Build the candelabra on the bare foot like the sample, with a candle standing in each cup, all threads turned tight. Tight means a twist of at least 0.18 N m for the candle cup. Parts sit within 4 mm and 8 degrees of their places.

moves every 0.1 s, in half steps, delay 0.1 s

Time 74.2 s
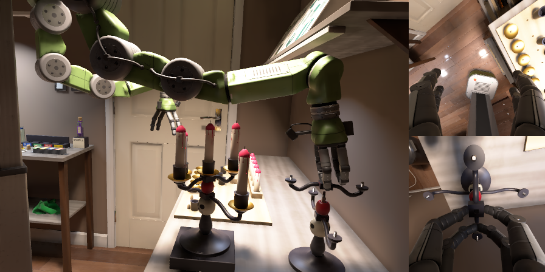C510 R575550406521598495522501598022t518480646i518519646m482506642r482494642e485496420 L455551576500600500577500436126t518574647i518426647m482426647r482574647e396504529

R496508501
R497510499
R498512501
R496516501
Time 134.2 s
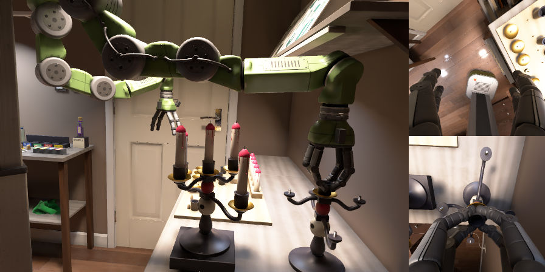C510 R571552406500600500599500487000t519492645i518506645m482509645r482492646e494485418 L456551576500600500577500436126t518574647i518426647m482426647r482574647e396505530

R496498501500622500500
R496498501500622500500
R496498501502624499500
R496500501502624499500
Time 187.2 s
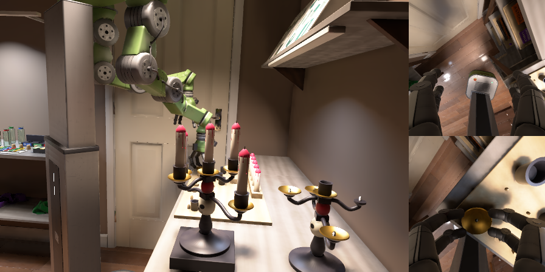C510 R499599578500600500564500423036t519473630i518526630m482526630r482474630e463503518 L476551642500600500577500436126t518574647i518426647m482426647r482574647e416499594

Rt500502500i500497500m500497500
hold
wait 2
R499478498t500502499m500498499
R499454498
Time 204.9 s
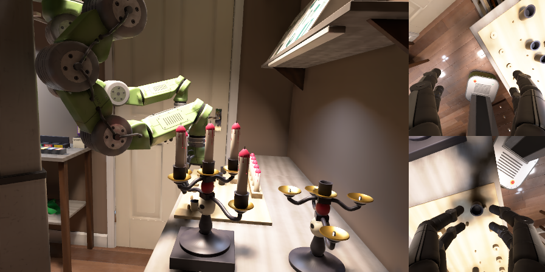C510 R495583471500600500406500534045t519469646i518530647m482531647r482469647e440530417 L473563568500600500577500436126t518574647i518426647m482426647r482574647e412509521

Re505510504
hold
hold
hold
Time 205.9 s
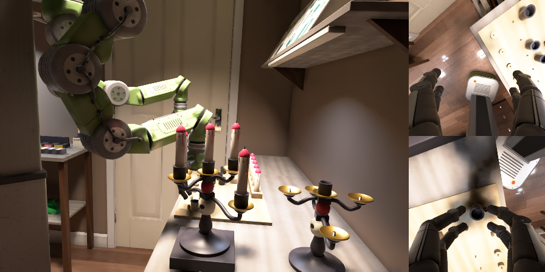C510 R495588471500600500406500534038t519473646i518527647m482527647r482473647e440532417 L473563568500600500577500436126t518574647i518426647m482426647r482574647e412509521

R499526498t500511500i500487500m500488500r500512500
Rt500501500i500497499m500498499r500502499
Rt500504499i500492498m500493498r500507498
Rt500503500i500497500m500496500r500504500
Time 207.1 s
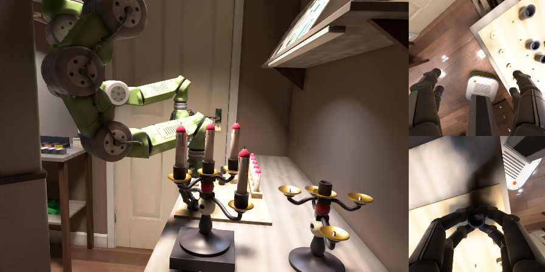C510 R495594471499600500406500534004t519489645i518509646m482510645r482489646e440533417 L473563568500600500577500436126t518574647i518426647m482426647r482574647e412509521

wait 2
R504480509
R514460524
R530442548i500496498m500497499r500504498
R542434566t500501500i500497499r500504499
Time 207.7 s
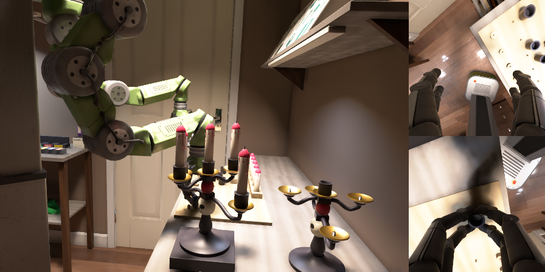C510 R496590473500600500406500534003t519489645i518509646m482509645r482490646e442533418 L473563568500600500577500436126t518574647i518426647m482426647r482574647e412509521

R549426580i500496499
R554424584500498500500t500502499i500495498r500505498
R559422583m500496499
R562420578502498499500
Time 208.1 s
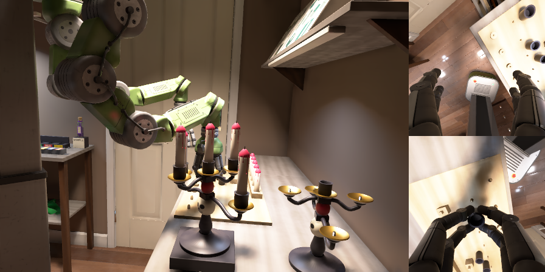C510 R506576488499600499406500534004t519489646i518509646m482509645r482489646e455527432 L473563568500600500577500436126t518574647i518426647m482426647r482574647e412509521

R572420565502496499500t500503499i500495498r500506498
R583422548m500496498
R597434515502494499500
R604448483502492499500
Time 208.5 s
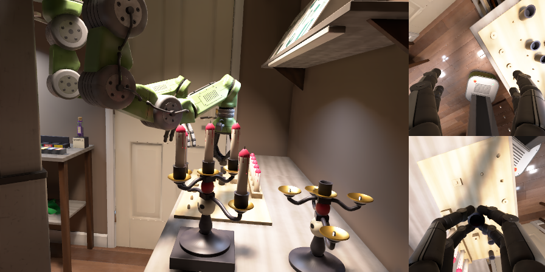C510 R518563501499600499405500532003t519489645i518508646m482509646r482490646e470516448 L473563568500600500577500436126t518574647i518426647m482426647r482574647e412509521

R606466450501490497500
R604478432501488497500
R603488424501488497500
R606492424502488499500
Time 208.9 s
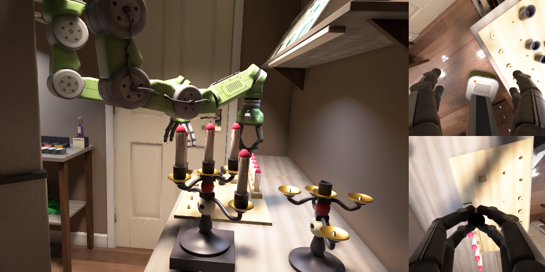C510 R540553497500600500403500526003t519490645i518508646m482509645r482490646e483510450 L473563568500600500577500436126t518574647i518426647m482426647r482574647e412509521

R606498429499488498500
R608502432499486498500
R607504433501484497500
R607506430501484497500
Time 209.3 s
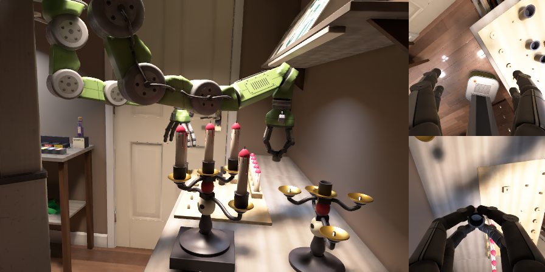C510 R565552481499600500401499516003t519490645i518508646m482509645r482490646e498506447 L473563568500600500577500436126t518574647i518426647m482426647r482574647e412509521

R597504418501488497500
R583500405501490497500
R562496391499492496500
R544494379
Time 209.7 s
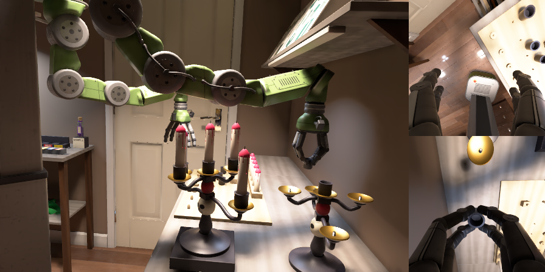C510 R583553467499600500400499508003t519490645i518508646m482509645r482490646e512498442 L473563568500600500577500436126t518574647i518426647m482426647r482574647e412509521

R526492374
R513488373
R502484374
R494484376500504500500
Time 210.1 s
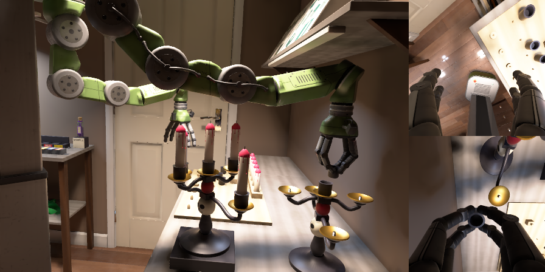C510 R593552439500600500400500505003t519490645i518508646m482509645r482490646e516497430 L473563568500600500577500436126t518574647i518426647m482426647r482574647e412509521

R488486390
R486486408500504500500
R486490430
R488490450499502498500
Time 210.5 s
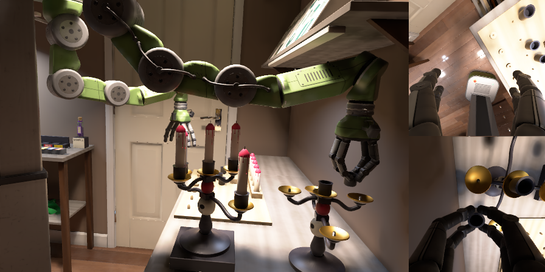C510 R592550416500600501400500507003t519490645i518508646m482509645r482490646e515498418 L473563568500600500577500436126t518574647i518426647m482426647r482574647e412509521

R491494472
hold
hold
hold
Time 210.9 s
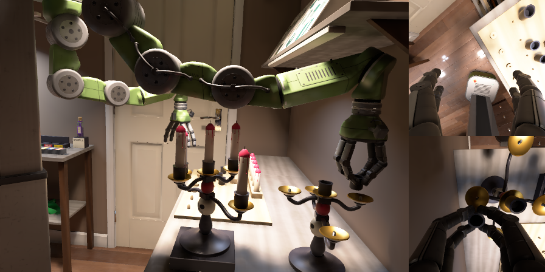C510 R591549409501600501400501508003t519490645i518508646m482509645r482490646e514499415 L473563568500600500577500436126t518574647i518426647m482426647r482574647e412509521

hold
hold
R496496501
R494496502
hold
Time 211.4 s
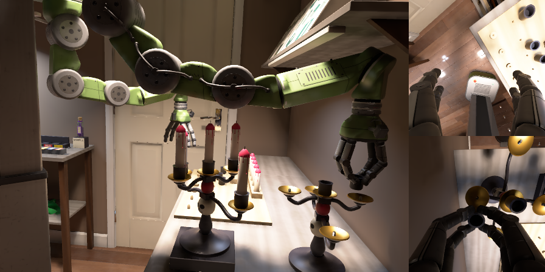C510 R591549409501600500400501508003t519490645i518508646m482509645r482490646e514499415 L473563568500600500577500436126t518574647i518426647m482426647r482574647e412509521

hold
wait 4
R495496486
R494496473
R492498467
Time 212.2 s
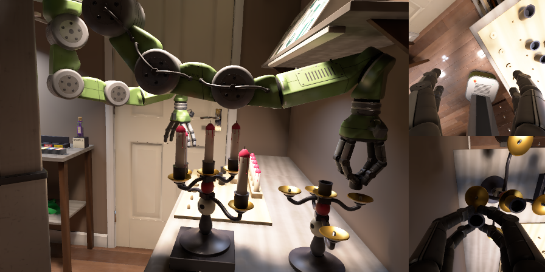C510 R590549409501600500400501508003t519490645i518508646m482509645r482490646e514499415 L473563568500600500577500436126t518574647i518426647m482426647r482574647e412509521

R492498470498502501500
R493498476
R494498484
R496502493
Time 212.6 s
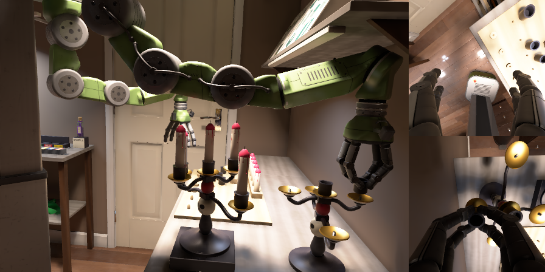C510 R590549403500600500400500509003t519490645i518508646m482509645r482490646e514499412 L473563568500600500577500436126t518574647i518426647m482426647r482574647e412509521

R496506498
R496510501
R496510501
R496506501
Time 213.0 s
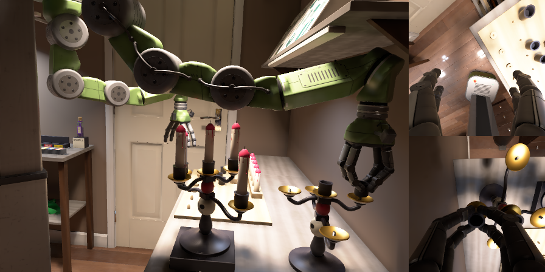C510 R589550402500600500400500509003t519490645i518508646m482509645r482490646e514500412 L473563568500600500577500436126t518574647i518426647m482426647r482574647e412509521

hold
hold
hold
R496498501500548500500
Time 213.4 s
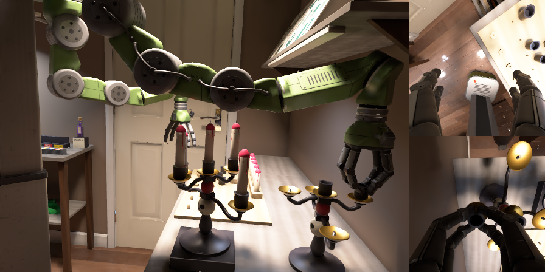C510 R590552402500600500400500509002t519490645i518508646m482509645r482490646e513500412 L473563568500600500577500436126t518574647i518426647m482426647r482574647e412509521

R497498499500596500500
R497496499500620500500
R496496501500624500500
R497498499500624500500
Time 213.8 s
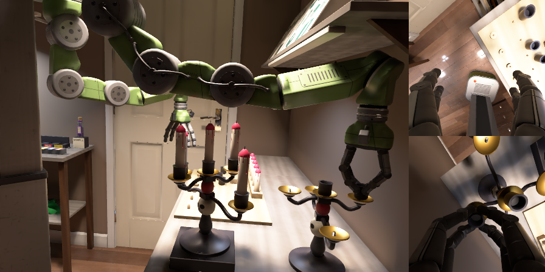C510 R590552402500600500425500566002t519490645i518508646m482509645r482490646e513498412 L473563568500600500577500436126t518574647i518426647m482426647r482574647e412509521

R497498499500624500500
R497496499500624500500
R497498499500624500500
R497498499500624500500e502486499
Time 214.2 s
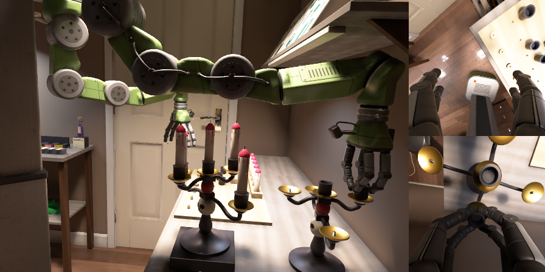C510 R590552402499600500492500600002t519490645i518508646m482510645r482491646e513494412 L473563568500600500577500436126t518574647i518426647m482426647r482574647e412509521

R497498499500624500500
R497498499500624500500
R496496498500624500500e498490501
R496498498499624498500
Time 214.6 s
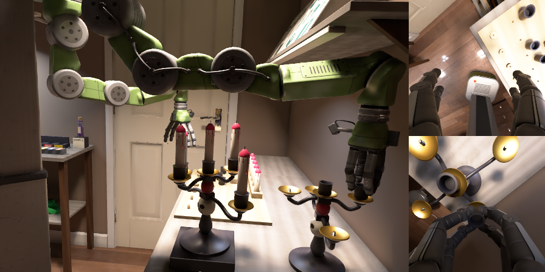C510 R590552402499600500571500570002t519490645i518508646m482509645r482491646e514490412 L473563568500600500577500436126t518574647i518426647m482426647r482574647e412509521

R496498498499624498500e500504500 Le504498502
R496496498500624500500
R496498498502624499500
R496498498500624500500
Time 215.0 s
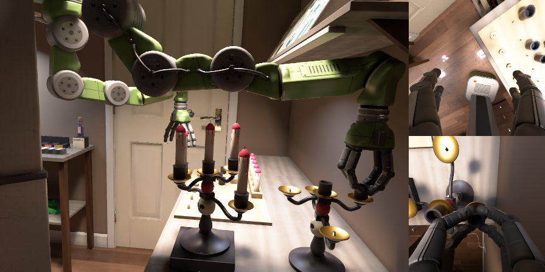C510 R590552402500600500598500480002t519490645i518508646m482509645r482491646e513490412 L473563568500600500577500436126t518574647i518426647m482426647r482574647e412509521

R494498499500624500500i500496498m500497499r500504498
R494498499500624500500t500501500i500499500m500499500r500501500
R494498499500616500500t500499500i500501500m500501500r500499500
R494498499500576500500t500498500i500502500m500502500r500499500
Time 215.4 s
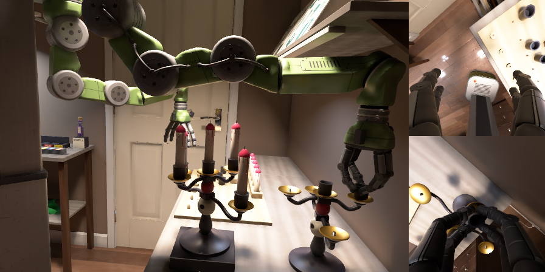C510 R590552401500600500548500412003t519490646i518508646m482510645r482490646e513484411 L473563568500600500577500436126t518574647i518426647m482426647r482574647e412509521

R494498499500532500500t500498500i500502500m500503500r500498500
Rt500497500i500503500m500503500r500497500
Rt500494500i500508500m500506500r500493500
Rt499493500i500510500r500492500
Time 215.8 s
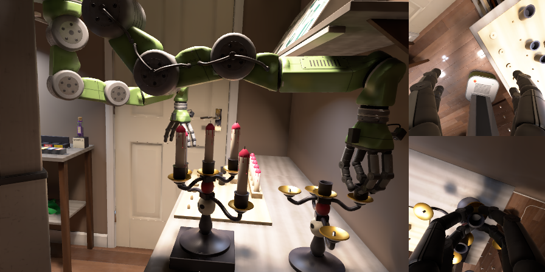C510 R590552401500600500526501403008t519486646i518511646m482512645r482488646e513483411 L473563568500600500577500436126t518574647i518426647m482426647r482574647e412509521

Rt499493501i500510501m500505501
Rt499498501i500505501
Ri500501501m500502501r500499501
R498498501500492500500i500499500e503510501 Le504498502
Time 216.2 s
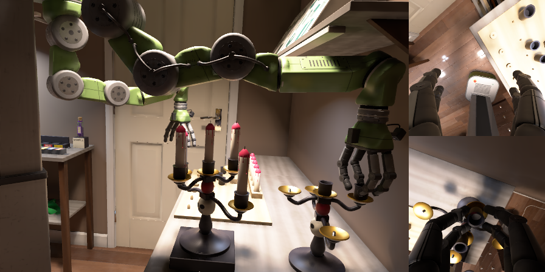C510 R589552401500600500526500403025t518480646i518521647m482518646r482481646e513483411 L473563568500600500577500436126t518574647i518426647m482426647r482574647e412509521

R498498501500454500500m500501500
R497498502500412500500
R496496501499388498500
R496496501499384498500
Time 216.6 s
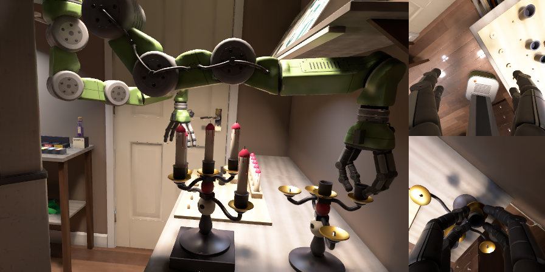C510 R590552401500600500554501416023t518481647i518520647m482518646r482480647e513486411 L473563568500600500577500436126t518574647i518426647m482426647r482574647e412509521

R496498501500382500500
R497498502498382501500
R498498501498382501500
R498498501500382500500
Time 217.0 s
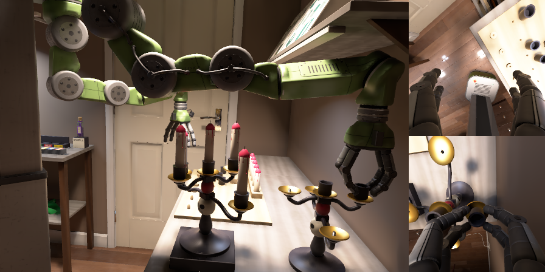C510 R590552402500600499600500493023t518481647i518520647m482519646r482481647e513489412 L473563568500600500577500436126t518574647i518426647m482426647r482574647e412509521

R497496499500382500500
R494498499500382500500
R496498501500382500500
R497496502500384500500
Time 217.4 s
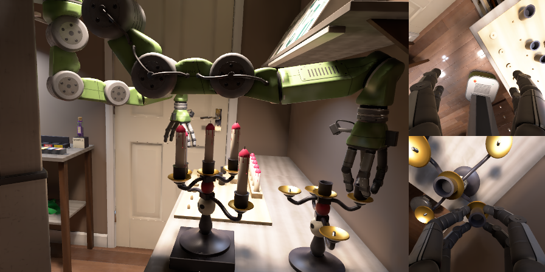C510 R590552401500600499579500561023t518481647i518520647m482519646r482481647e513493412 L473563568500600500577500436126t518574647i518426647m482426647r482574647e412509521

R497496502500384500500
R497496502500382500500
R497498499500382500500
R497498499499382498500
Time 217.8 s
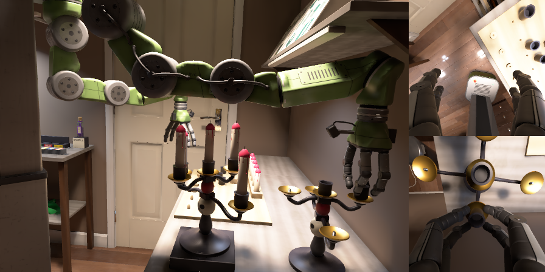C510 R590552402500600500498500600023t518481647i518520647m482519646r482481647e513496412 L473563568500600500577500436126t518574647i518426647m482426647r482574647e412509521

R496498501499382498500
R496498501498384501500
R496498501498384501500
R498496501500382500500
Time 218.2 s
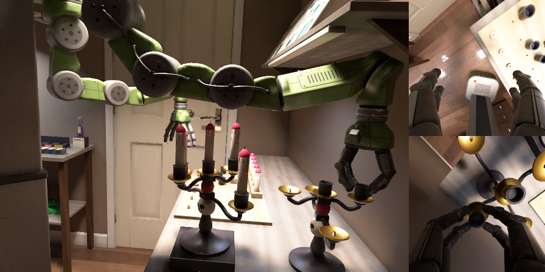C510 R590552402500600500425500567023t518481647i518520647m482519646r482481647e513499412 L473563568500600500577500436126t518574647i518426647m482426647r482574647e412509521

R497498502500382500500
R497496499500384500500t500503500i500497500m500498500r500504500
R496498501500382500500t500505500i500495500m500496500r500506500
R496496501499390498500t500505500i500495500m500496500
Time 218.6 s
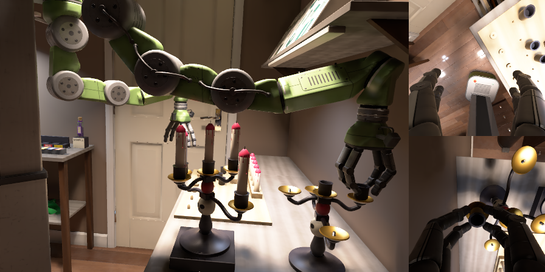C510 R590552402500600500401500490020t518482647i518518647m482518646r482482647e514501412 L473563568500600500577500436126t518574647i518426647m482426647r482574647e412509521

R497496502499428498500t500505500i500495500m500496500r500506499
Rt500505500i500495500m500496500r500506499
Rt500505500i500495500m500496500r500506500e510514501
R497498499500508500500t501500500i500499500m500495500r500505500
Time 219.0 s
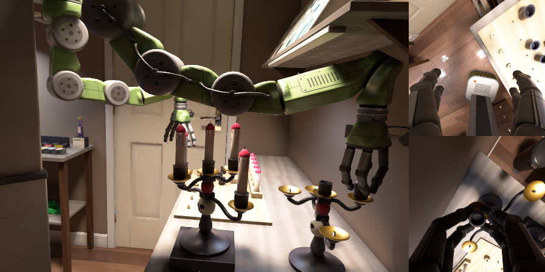C510 R590551402500600500414500450010t518488647i518513647m482513646r482489646e514503412 L473563568500600500577500436126t518574647i518426647m482426647r482574647e412509521

R497498499500546500500t500502499i500497499m500499499r500501499
R496498501500588500500t500505498i500492497m500494497r500505497
R496498501502612499500t500508497i500488496m500491496r500509496
R496498501502618499500t500508497i500489495m500490496r500510496
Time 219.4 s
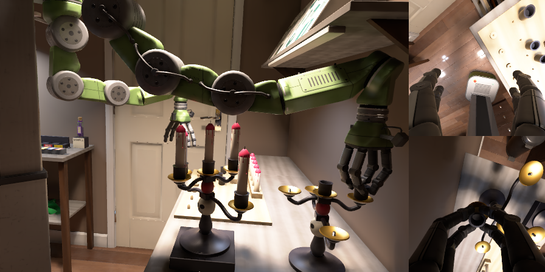C510 R590552402500600499401500488005t519490646i518511646m482511646r482492646e514502412 L473563568500600500577500436126t518574647i518426647m482426647r482574647e412509521

R496496501500618500500i500489495m500490496r500510495
R496496501500618500500t499507497i500489495m500490496r500510495
R497496502500618500500t499508496i500489495m500490496r500511495
R497496502502618499500
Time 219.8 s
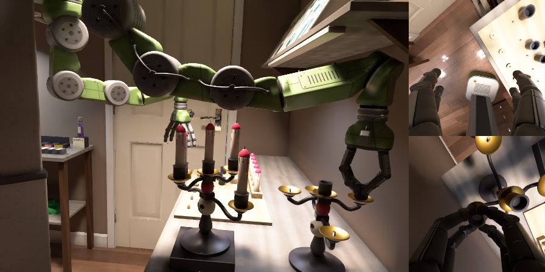C510 R590552402500600500418500557002t519491646i518509646m482509645r482493645e514499412 L473563568500600500577500436126t518574647i518426647m482426647r482574647e412509521

R497496502502618499500
R497496502500618500500
R497496502500618500500
R497496502500618500500
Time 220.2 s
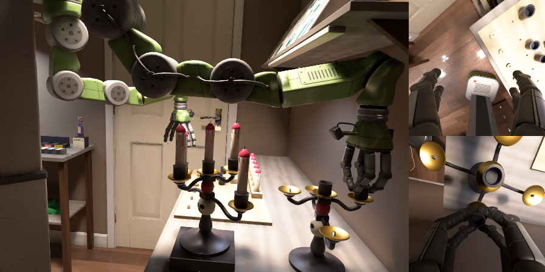C510 R590552402500600500497500600001t519492646i518509646m482509645r482493645e513496412 L473562568500600500577500436126t518574647i518426647m482426647r482574647e412509521

R497496502502618499500
R497496502502616499500
R497496502499616498500
R497496502500618500500
